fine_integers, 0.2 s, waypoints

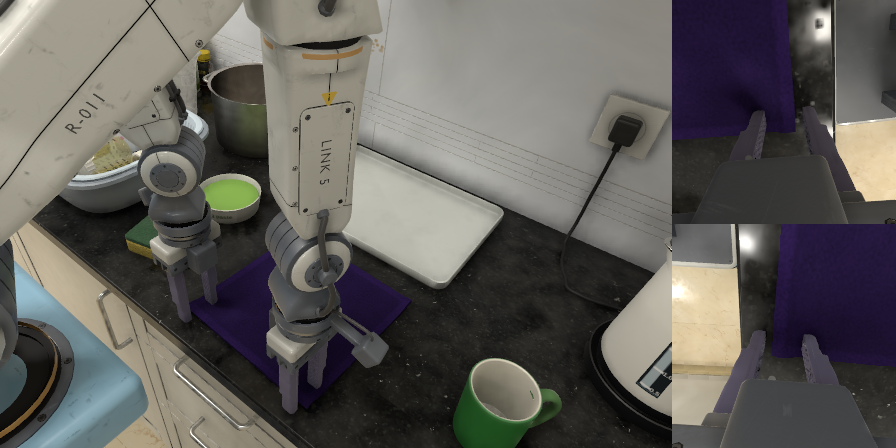R 531 -296 15, 0 0 -100, 100 -4 0, 35. L 539 -90 15, 0 0 -100, -100 3 0, 35. Camera 274 -501 561, 64 44 -64, 61 -79 7
53146,-29584,1524,-22608,-21799,1,3488,53915,-8979,1525,21801,-22575,-19,3475

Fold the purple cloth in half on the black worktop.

53586,-29668,1362,-22615,-21800,-20,1738,54288,-8961,1276,21799,-22578,-15,1704
